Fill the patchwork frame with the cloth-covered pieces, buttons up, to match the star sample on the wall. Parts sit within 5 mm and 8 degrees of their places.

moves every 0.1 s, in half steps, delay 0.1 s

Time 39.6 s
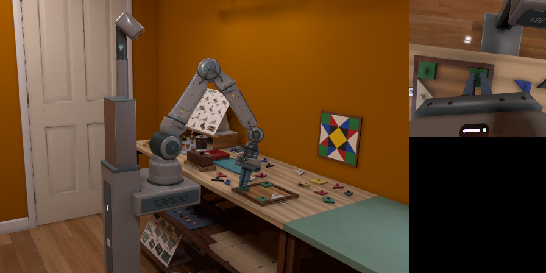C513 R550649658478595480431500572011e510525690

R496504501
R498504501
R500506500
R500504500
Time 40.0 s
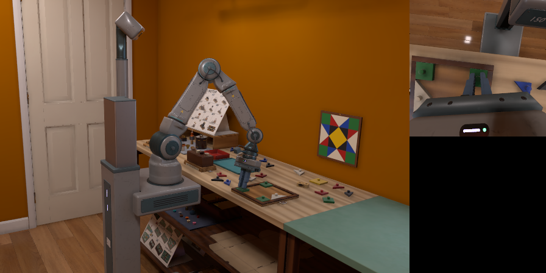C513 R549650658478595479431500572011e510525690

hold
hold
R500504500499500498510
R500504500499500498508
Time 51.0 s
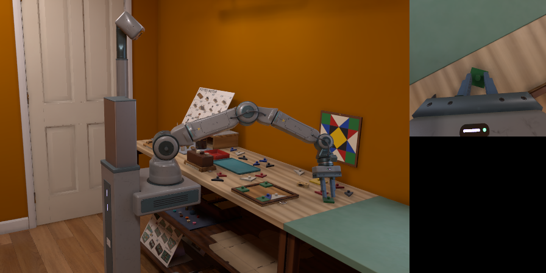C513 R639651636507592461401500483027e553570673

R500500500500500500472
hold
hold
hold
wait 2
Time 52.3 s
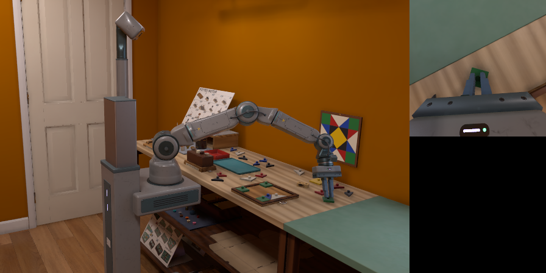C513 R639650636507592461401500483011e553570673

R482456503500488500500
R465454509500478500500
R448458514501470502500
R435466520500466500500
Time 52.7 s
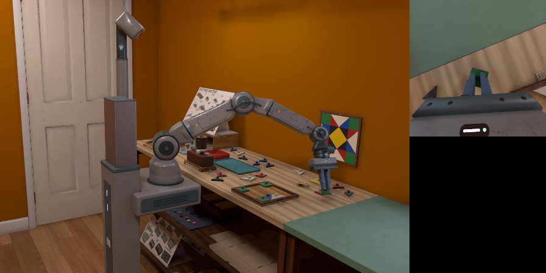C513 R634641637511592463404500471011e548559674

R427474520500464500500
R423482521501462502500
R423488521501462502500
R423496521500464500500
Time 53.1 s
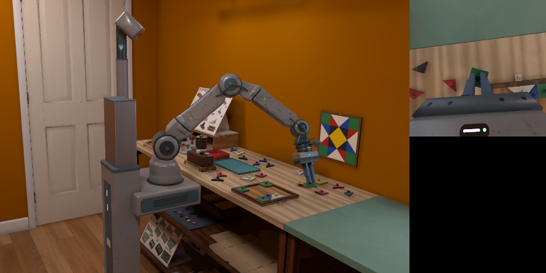C513 R617636643522592468418500443011e530536675

R423502521500464500500
R427510520501464502500
R434518518501468502500
R454532512501478502500
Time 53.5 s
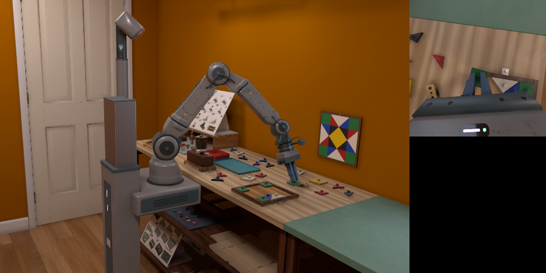C513 R603637646529592474433500426011e520528673

R473540508500490500500
R489536503500496500500
R496524501e512510511
R499512498
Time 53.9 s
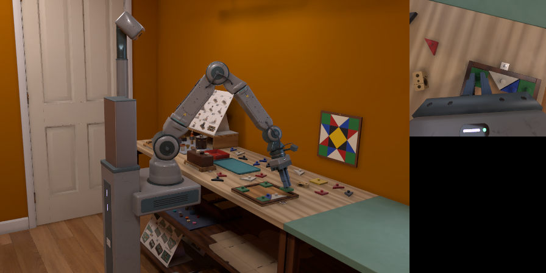C513 R598645648531592476439500421011e520528674

hold
R500500500
hold
hold
R500504500
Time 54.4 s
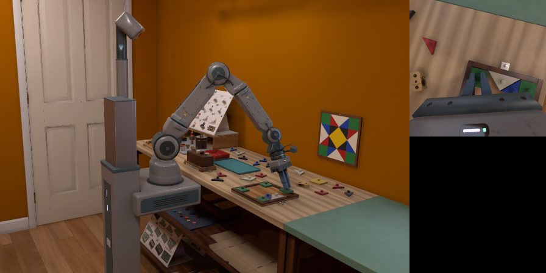C513 R598646648531592476439500421011e520528674

R501508502
R499512502
R500512500
R501510498
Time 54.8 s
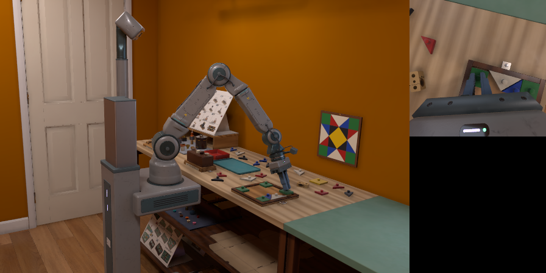C513 R598648648531592476439500421011e521529675

R503506497
R504504499
R504504499
R504506499
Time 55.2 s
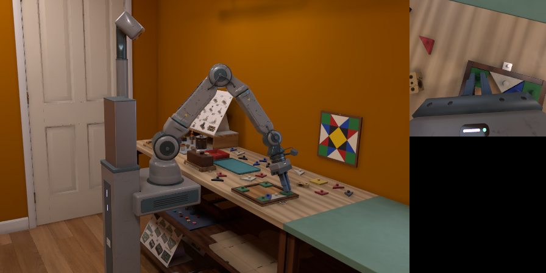C513 R598649648531592476439500421011e523530675

R502506499
hold
hold
R500504500500500500510
R500504500500500500508
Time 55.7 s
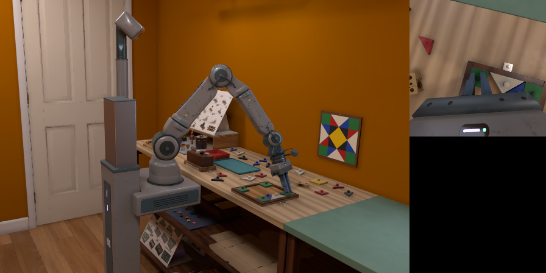C513 R599649648531592476439500421011e523530674

hold
hold
R500492500
R500482500
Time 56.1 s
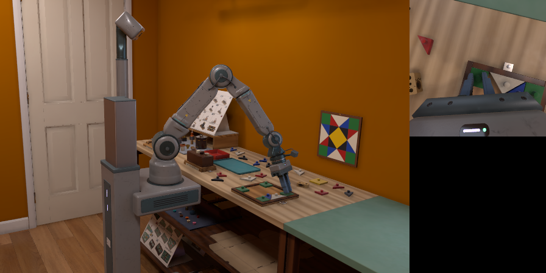C513 R598650648531592476439500421019e523531675

R505468503500498500500
R516456510
R540454521497494497500
R568458538496486495500
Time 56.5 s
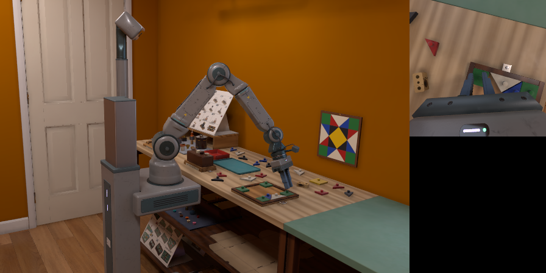C513 R601643649531592476440500420019e520528674

R590466550496482493509
R600476553495482491500
R601486557495480491500
R602492561495480491500e546544521
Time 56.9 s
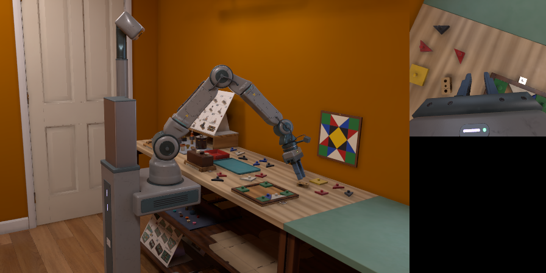C513 R617636658538590477449500414028e524532675

R604498558495480491500e551552522
R604504560497480490500
R601510557497480489500
R599516556497480489500
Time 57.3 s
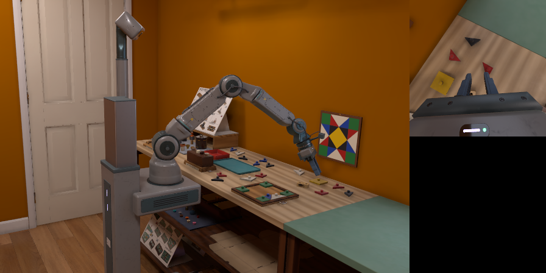C513 R642636672547586481464500407028e538546679

R585524552499482490500
R566534538500488494500
R542534523498494494500
R520530511499496496500
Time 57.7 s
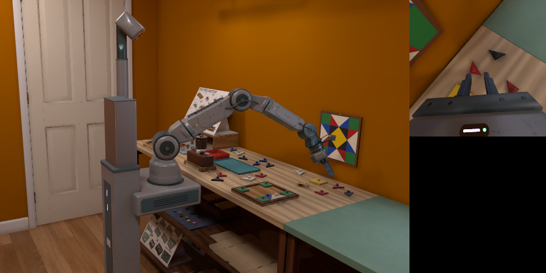C513 R658642681553583485474500404028e547560681

R506518505
hold
hold
hold
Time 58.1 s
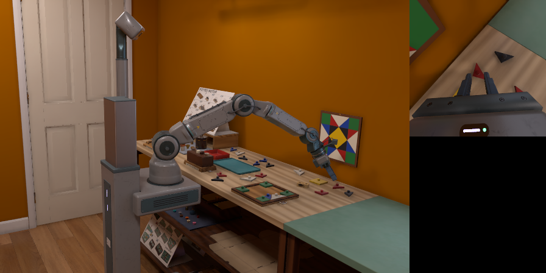C513 R660645682555582486475500403028e548561681

hold
R507510496
R515520495
R519526494
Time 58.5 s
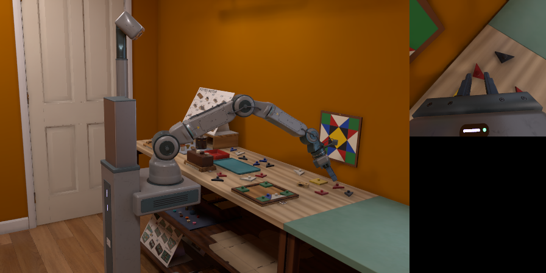C513 R661647682555582486475500403028e549564681

R517522495
R511516497
R508510498
R504504499
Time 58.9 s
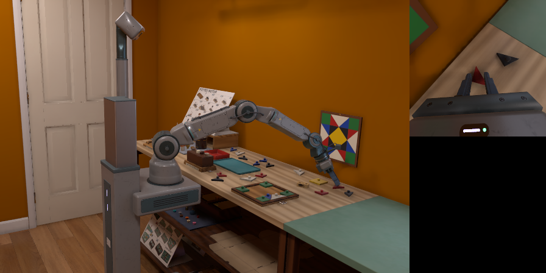C513 R664651681555582486475500403028e551568680

hold
hold
R500500500500500500471
hold
hold
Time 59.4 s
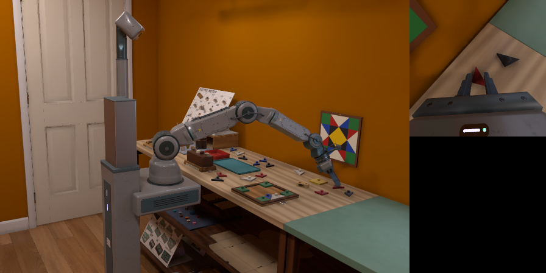C513 R664651681555582486475500403011e552569680

hold
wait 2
R500492500
R498478501
R491464497500502500500
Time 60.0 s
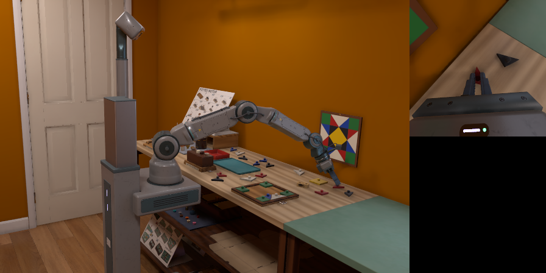C513 R664650681555582486475500403011e551568680

R478454488500504500500
R451454477500508500500
R427456466500512500500
R412462458501514502500e439414512
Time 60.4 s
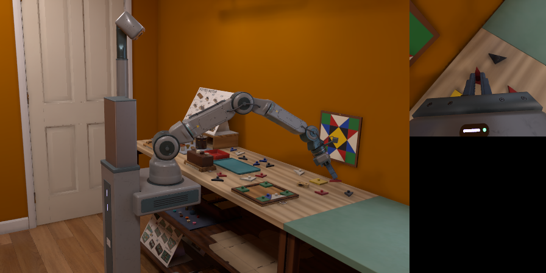C513 R655640676554582483470500405011e544554680

R406470453501516502500e438422515
R402480453501518502500e437430513
R400486453498518501500
R399490451498516501500
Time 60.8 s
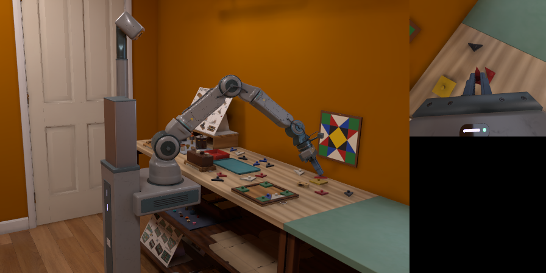C513 R634635666552582477459501409011e530538683

R399492451499516502500
R399496451499516502500
R399500451500518500500
R400506453500518500500
